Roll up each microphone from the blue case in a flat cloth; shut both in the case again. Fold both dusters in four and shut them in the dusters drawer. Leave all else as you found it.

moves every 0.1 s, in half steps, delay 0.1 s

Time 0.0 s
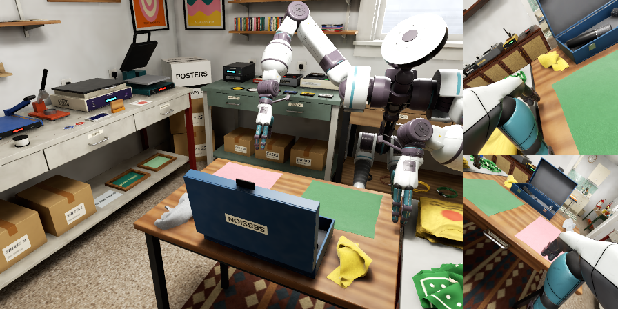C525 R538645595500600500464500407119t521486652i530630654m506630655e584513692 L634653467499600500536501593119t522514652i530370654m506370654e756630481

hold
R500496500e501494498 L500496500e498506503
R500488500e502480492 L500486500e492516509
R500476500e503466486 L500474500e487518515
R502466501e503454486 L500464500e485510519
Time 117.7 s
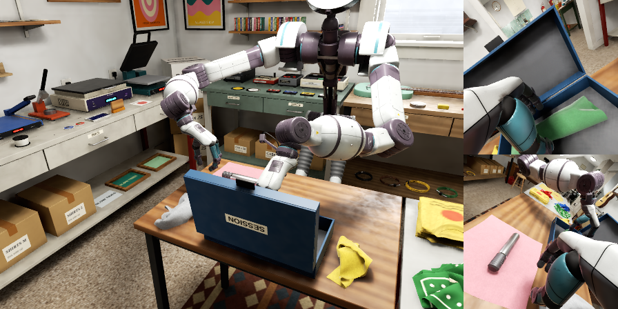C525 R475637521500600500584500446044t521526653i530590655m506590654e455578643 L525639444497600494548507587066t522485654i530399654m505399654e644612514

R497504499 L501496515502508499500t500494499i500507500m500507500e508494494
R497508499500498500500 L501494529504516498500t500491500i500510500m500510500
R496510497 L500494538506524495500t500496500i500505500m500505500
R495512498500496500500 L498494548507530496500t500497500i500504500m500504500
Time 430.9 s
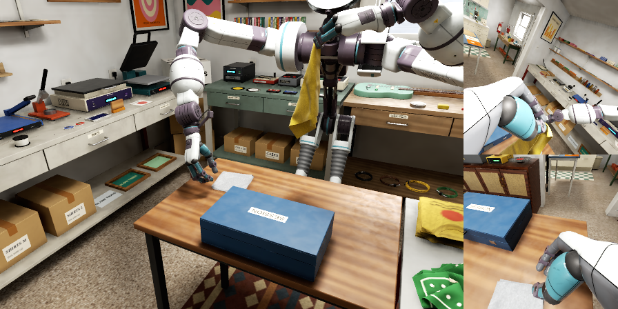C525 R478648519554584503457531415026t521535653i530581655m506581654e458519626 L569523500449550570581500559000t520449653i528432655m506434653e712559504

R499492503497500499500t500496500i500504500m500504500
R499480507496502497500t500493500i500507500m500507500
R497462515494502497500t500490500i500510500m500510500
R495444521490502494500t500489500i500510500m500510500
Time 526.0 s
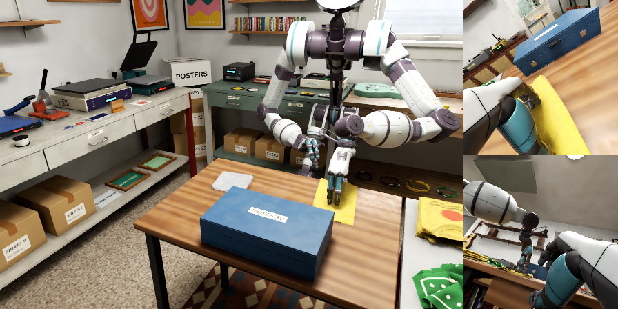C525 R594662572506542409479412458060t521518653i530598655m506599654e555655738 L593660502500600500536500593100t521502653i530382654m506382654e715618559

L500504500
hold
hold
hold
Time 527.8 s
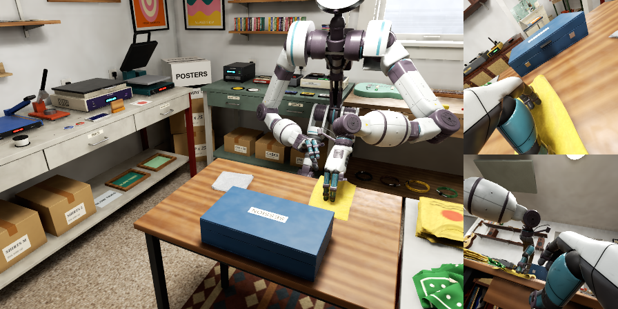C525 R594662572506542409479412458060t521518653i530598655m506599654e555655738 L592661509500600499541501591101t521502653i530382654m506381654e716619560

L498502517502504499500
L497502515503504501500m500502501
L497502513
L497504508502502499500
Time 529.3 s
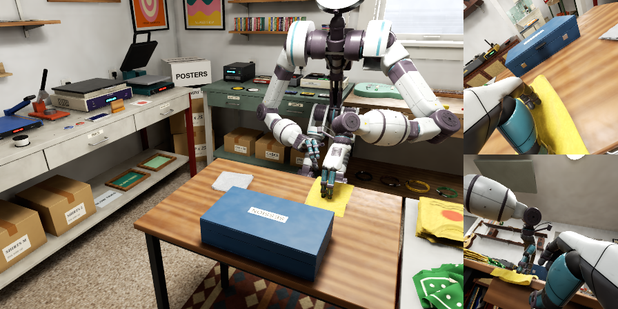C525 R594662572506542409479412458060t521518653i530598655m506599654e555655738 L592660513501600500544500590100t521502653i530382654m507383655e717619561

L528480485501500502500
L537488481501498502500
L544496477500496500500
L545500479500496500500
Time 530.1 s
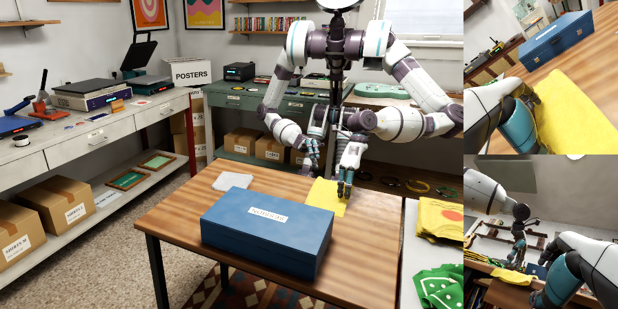C525 R594662572506541409479412458060t521518653i530598655m506599654e555655738 L606657507500600500542501591100t521502653i530382654m506382655e730613562

L514518493
L507514496
L504506498
hold
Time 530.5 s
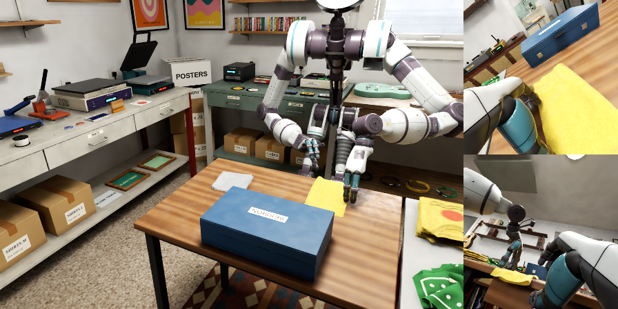C525 R594662572506542409479412458060t521518653i530598655m506599654e555655738 L610660505499600500541501591100t521502653i530382654m506382655e732613564

L500500500
hold
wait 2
L500502500
hold
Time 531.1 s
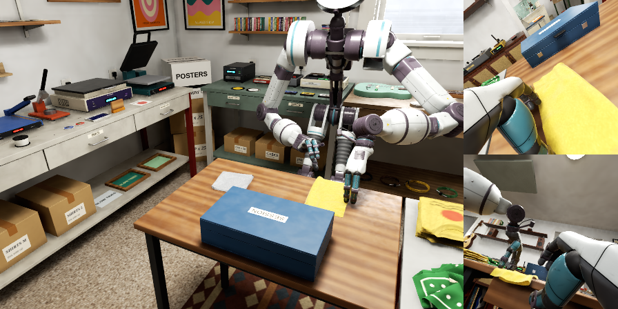C525 R594662572506542409479412458060t521518653i530598655m506599654e555655738 L610660505500600500541501591100t521502653i530382654m506382655e733613564

hold
L500502500
hold
L500504500
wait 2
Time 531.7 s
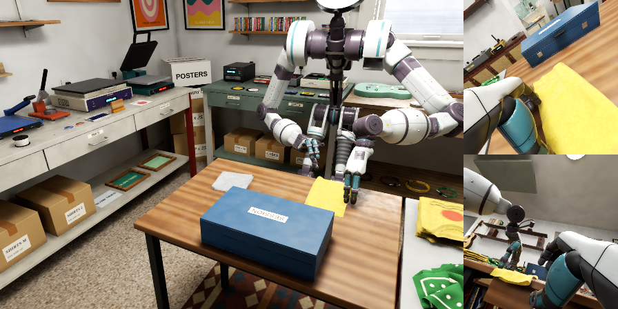C525 R594662572506542409479412458060t521518653i530598655m506599654e555655738 L610661505499600499541501591100t521502653i530382654m506382655e733614564

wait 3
L500502500m500499500
L498502501500498500500
L496502502
L495502503500496500500
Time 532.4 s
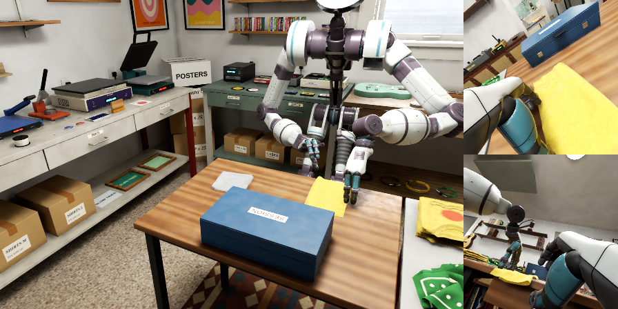C525 R594662572506542409479412458060t521518653i530598655m506599654e555655738 L610661505499600499540501592100t521502653i530382654m506382654e733614564

L493502504
L493502504502496499500m501500500
L493502504502496499500
L493502504500496500500
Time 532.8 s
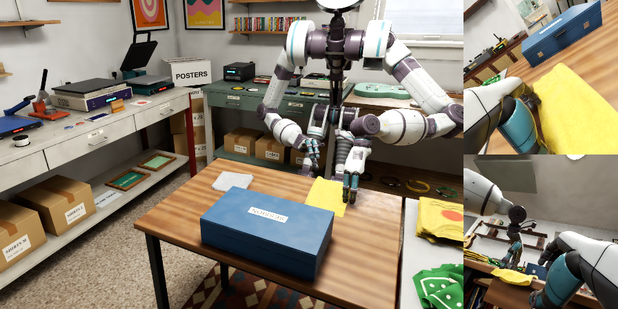C525 R594662572506542409479412458060t521518653i530598655m506599654e555655738 L609661505500600499538501593101t521502653i530382654m506381654e731615564

L493502504500496500500
L493502504500496500500
L493502504500496500500
L493502504500496500500
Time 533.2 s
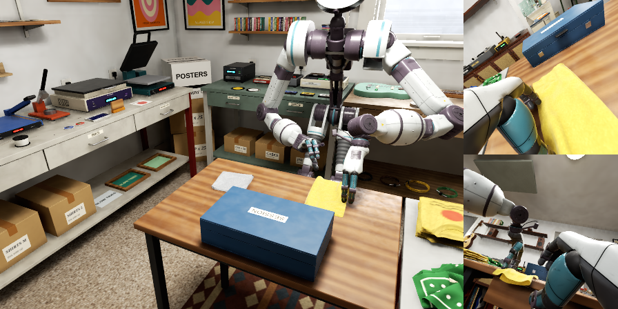C525 R594662572506542409479412458060t521518653i530598655m506599654e555655738 L607661506499600499535501594101t521503653i530382654m506381654e729616564

L493502504
L495502503500498500500m500501500
L496502502500498500500
Lt501499500
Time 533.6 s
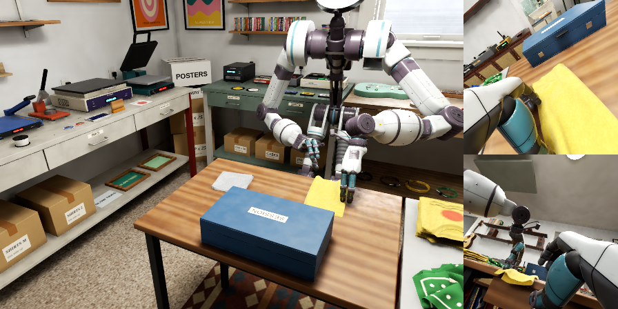C525 R594662572506542409479412458060t521518653i530598655m506599654e555655738 L606661507499600499533501594101t521503653i530382654m506381654e728617564

hold
Lm499501500
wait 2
Rt500505500i500497500m500497500 L503492501498500501500t500496500i500504500m500504500
R502500499i500495500m500495500 L504480503497500504500t500492500i500507500m500507500
R503500496t500503500i499500500m499500500 L509462509493502508500t500490500i500510500m500509500
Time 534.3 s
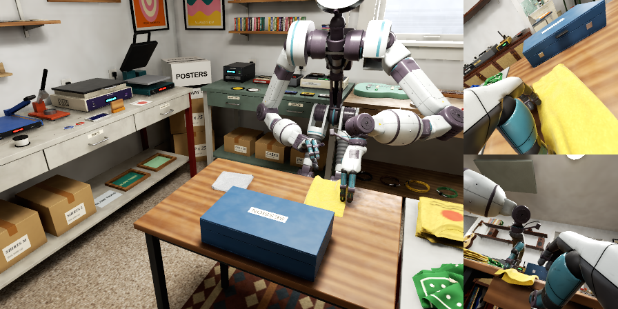C525 R594662572506542409479412458056t521521653i530596655m506597654e555655738 L606660507499600498533502594095t521500653i530384654m505384654e728617564

R504500495t501507499i500497500m500499500e512504498 L515448515490506512500t500490500i500510500m500510500
R504500495t500501500i500499500m500498500 L521448527486508516500t500489500i500510500m500510500
R507500496t500503500i500497500m500498500 L526456536481508521500t500489500i500510500m500511500
R506500495t500497500i500499500m500498500 L528470546478508523500t500497500i500505500m500505500
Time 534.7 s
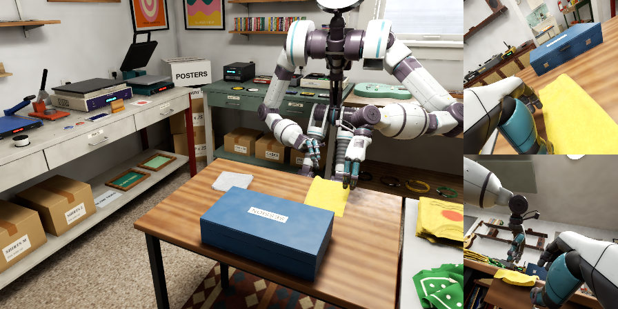C525 R595662571506542409479412458049t522525653i530593655m506594654e557655738 L609650511490599491536512592069t521486653i530397654m506397654e735614566

R506500495t500498500 L529476552477510525500t500498500i500505500m500505500
R505500493i500501500 L529486557477510525500t500498500e587480556
R505500493 L530492559477510525500m500501500
R506500495 L529498557478510527500t501488499i500508499m500504499
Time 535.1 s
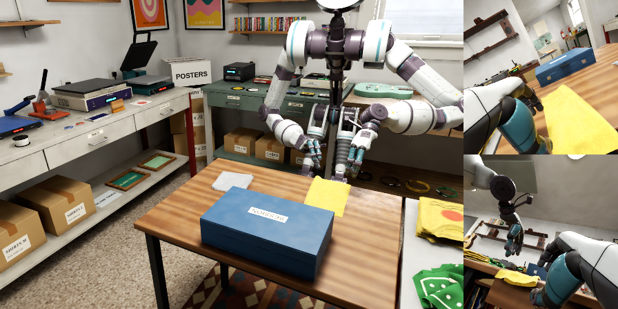C525 R596662570506542409479412458049t521523653i530593655m506593654e558656737 L614646520473593476538533586059t521482653i530403654m506403654e752611576

R504500495 L528502553478512527500t500499500i500501500m500501500
R504500495 L523508549475512526500i500498500
R505500493 L520516544475512526500
R505502493 L517526536475512526500m500499500
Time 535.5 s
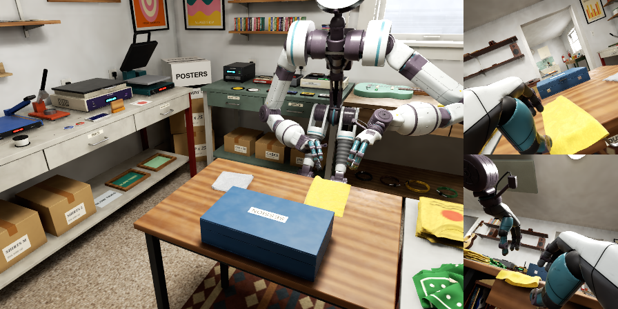C525 R597662569506542409479412458050t521523653i530593655m506593654e559657736 L619645530455582464536553576055t522480653i530405654m506405654e766609590

R505500493 L514530531475512526500e524544598
R506500495 L510534528475512526500e507564614
R506498495 L508536525476512524500e489586636
R504500495 L506532520481510519500e473592640
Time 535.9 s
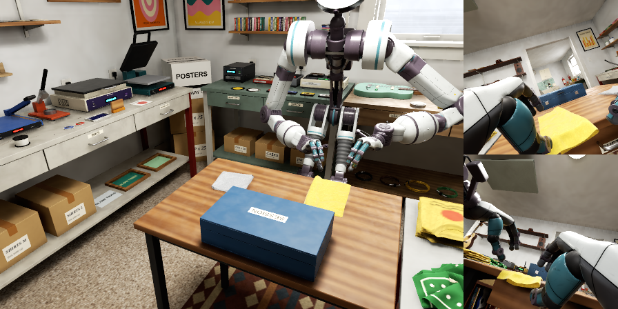C525 R598662567506542409479412458050t521523653i530593655m506593654e560658735 L620650536439566456532571563056t521481653i530404654m506404654e771617609

L506528515485508515500e463584629
R501500497 L508522507488504511500e468558595
L508524507489504510500e480532558
R503500496 L505522509489506510500
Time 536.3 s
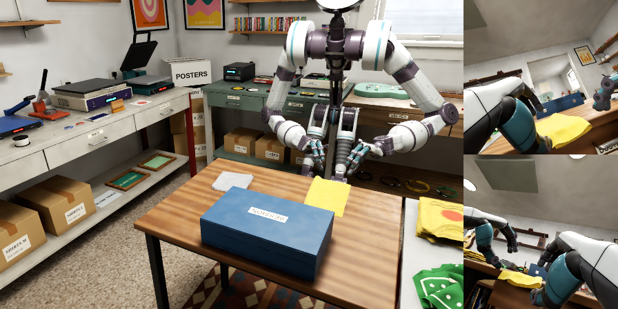C525 R599662567506542409479412458050t521523653i530593655m506593654e561658734 L622654538431556453528580554056t521481653i530404654m506404654e766632632

R504500495 L502526512487508514500
R504500495 L503526514485508515500
R503502496 L504518512487508514500
L502510508493506508500
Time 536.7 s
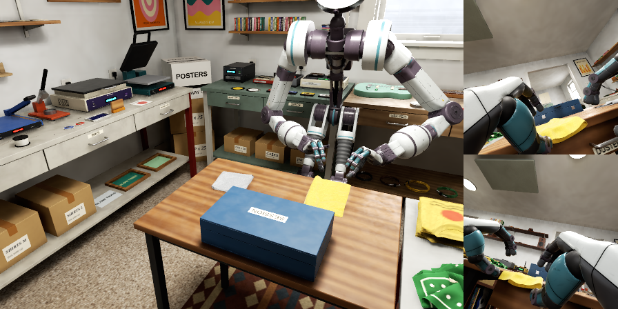C525 R600662566506542409479412458050t521523653i530593655m506593654e562658733 L622659541425545452523587545056t521481653i530404654m506404654e768629628

hold
hold
L500500500500500500500
R502500499
hold
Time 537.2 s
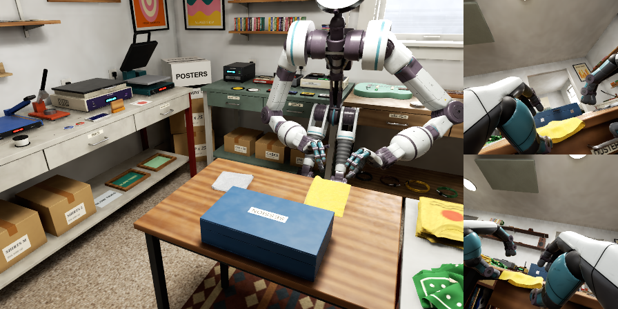C525 R600662566506542409479412458050t521523653i530593655m506593654e562658733 L622659542423542452521588542056t521481653i530404654m506404654e768627623

hold
L499502498499498498500e495510512
L498504496498494496500
L494508492497490495500
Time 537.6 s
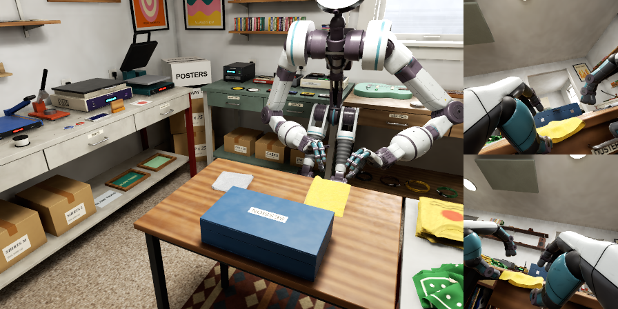C525 R600662566506542409479412458050t521523653i530593655m506593654e562659733 L622660541423542452522588542056t521481653i530404654m506404654e768627624

L491508487496484493500
L488512481494480492500
L485512481494476489500
L485514479494474488500
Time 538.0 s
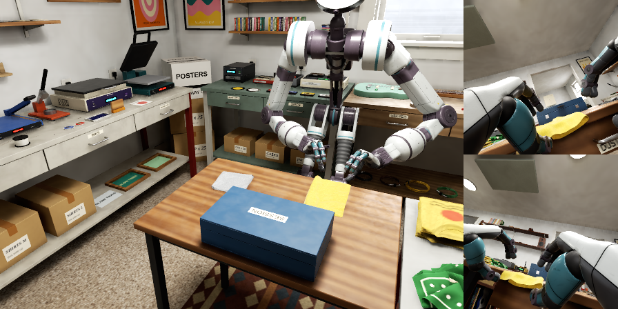C525 R600662566506542409479412458050t521523653i530593655m506593654e562659733 L621662539430544444521588542056t521481653i530404654m506404654e762635633

L485514481494474488500e414570591
L487514480494474488500e409564585
L487514480494476488500e405556578
L487514480494478489500
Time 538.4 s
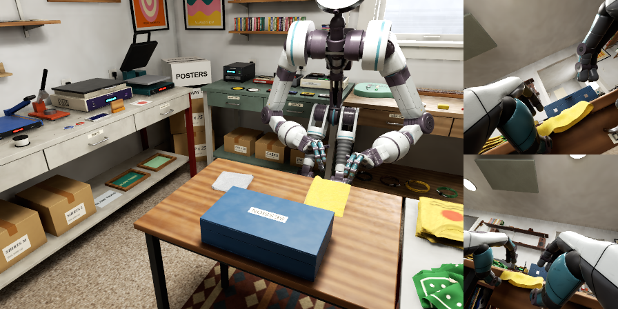C525 R600662566506542409479412458050t521523653i530593655m506593654e562659733 L618664534445546431522588542056t521481653i530404654m506404654e746649649

L486512482494480489500
L491510487496484493500
L493506490498490496500
L494502483
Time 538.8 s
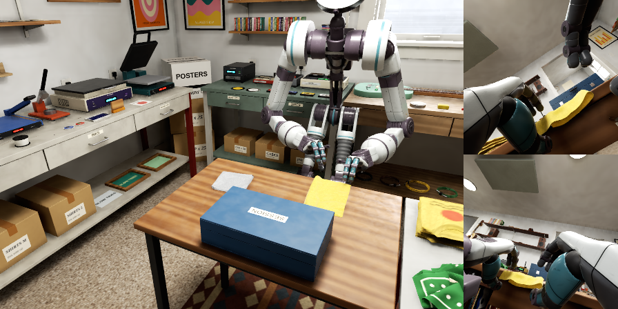C525 R600662566506542409479412458050t521523653i530593655m506593654e562658733 L616667530458547423522588542056t521481653i530404654m506404654e730657660

L488500472
R500500500 L483500466
L482498469
L489494483
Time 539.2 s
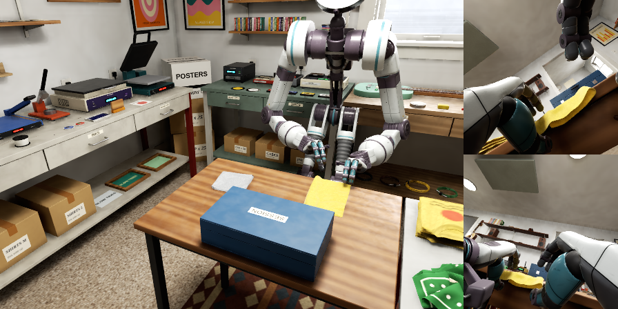C525 R600662566506542409479412458050t521523653i530593655m506593654e562658733 L614667525459547422522588542056t521481653i530404654m506404654e726659657

L498492496
L506490508
L506490512e500500518
L506486512e498500521
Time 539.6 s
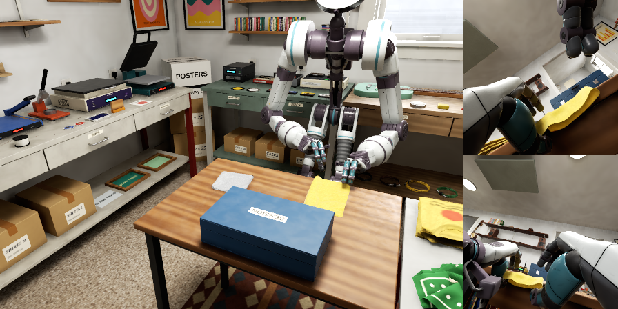C525 R600662566506542409479412458050t521523653i530593655m506593654e562658733 L613666523459547422522588542056t521481653i530404654m506404654e723660657

L506482512e496500522
L506478511e493500522
L505478509e488502524
L503476505e479504524
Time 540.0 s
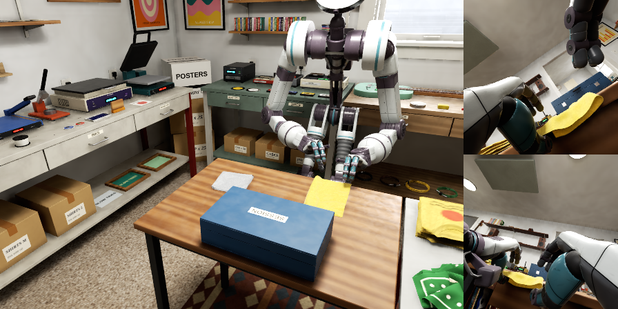C525 R600662566506542409479412458050t521523653i530593655m506593654e562659733 L615663526459547422522588542056t521481653i530404654m506404654e722660662

L502476504e477504525
L499484503e483502515
Le494502505
hold
